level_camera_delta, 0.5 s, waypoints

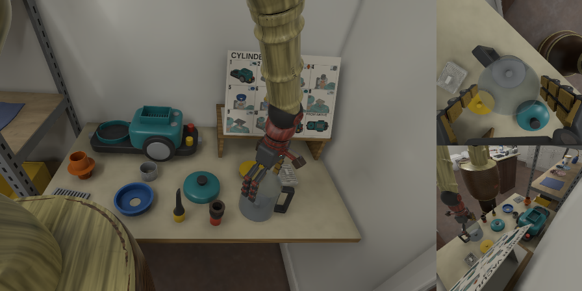R 185 589 501, -1 100 0, -70 0 -71, 132. Camera 703, 5 65 76, 100 -8 0

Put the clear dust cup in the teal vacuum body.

R501511501500500500456
